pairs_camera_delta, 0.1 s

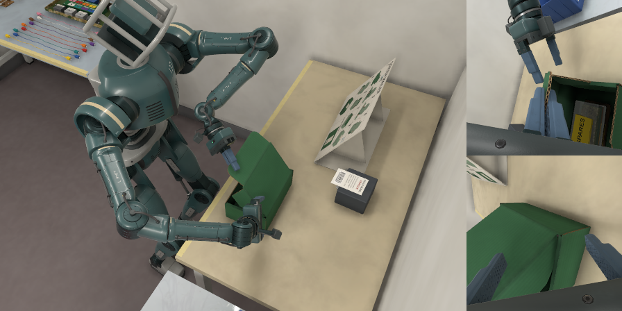R 91 194 1432, 33 -12 94, 4 99 11, 103. L 6 39 1435, 48 87 -12, -45 36 82, 2. Base. Camera 1361, -4 -64 -77

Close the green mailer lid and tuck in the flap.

R: position x=+26 y=-12 z=+5 rotation rx=+3.9 ry=-2.3 rz=-1.6 | L: position x=+0 y=+1 z=+1 rotation rx=-1.1 ry=+1.1 rz=-0.9 grip=-2 | base forward=+0 left=+0 turn_left=+0.0
